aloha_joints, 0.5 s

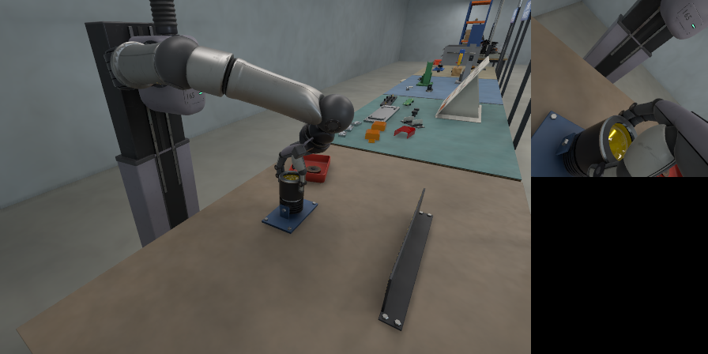R joints 99 24 56 56 142 96 46, 506 -130 88, 0 -1 -100, -91 41 -1, 52, tips 14 6 105, 20 71 105, 5 71 105, -8 36 46. Torso joints 756. Base. Camera 734 -656 396, -44 77 -46, 88 48 -2
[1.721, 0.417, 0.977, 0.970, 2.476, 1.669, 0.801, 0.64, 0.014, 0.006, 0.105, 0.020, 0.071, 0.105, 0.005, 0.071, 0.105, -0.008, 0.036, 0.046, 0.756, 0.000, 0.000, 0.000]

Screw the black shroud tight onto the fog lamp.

[1.866, 0.790, 0.910, 1.461, 2.553, 0.949, 1.699, 0.46, 0.014, 0.036, 0.100, 0.018, 0.054, 0.103, 0.005, 0.055, 0.101, -0.008, 0.037, 0.046, 0.754, 0.000, 0.000, 0.000]
